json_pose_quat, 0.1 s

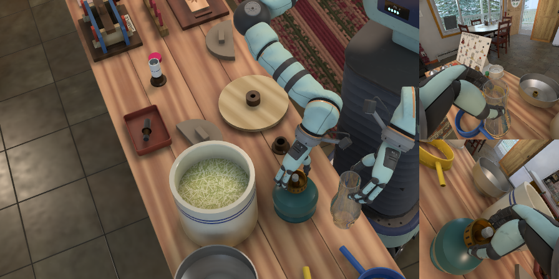R 556 -7 125, 0 0 -100, 98 -18 0, 49, tips 20 8 105, 17 72 105, 2 69 105. L 594 164 315, 41 -49 -77, -76 -65 1, 36, tips 13 -14 105, 17 -63 105, 3 -62 106. Base. Camera 1182 441 1367, -38 -45 -81, -66 75 -10
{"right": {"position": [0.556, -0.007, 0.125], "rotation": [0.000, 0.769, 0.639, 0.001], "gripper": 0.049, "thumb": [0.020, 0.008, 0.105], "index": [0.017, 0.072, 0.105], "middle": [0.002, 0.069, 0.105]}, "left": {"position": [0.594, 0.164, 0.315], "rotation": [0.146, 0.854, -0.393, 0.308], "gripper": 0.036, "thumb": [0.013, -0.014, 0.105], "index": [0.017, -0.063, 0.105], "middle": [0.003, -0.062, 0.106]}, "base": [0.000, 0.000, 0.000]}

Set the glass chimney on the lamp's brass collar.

{"right": {"position": [0.557, -0.007, 0.121], "rotation": [0.000, 0.779, 0.627, -0.001], "gripper": 0.051, "thumb": [0.021, 0.008, 0.105], "index": [0.017, 0.074, 0.105], "middle": [0.002, 0.071, 0.105]}, "left": {"gripper": 0.021, "thumb": [0.014, -0.026, 0.103], "index": [0.018, -0.055, 0.104], "middle": [0.004, -0.058, 0.104]}}
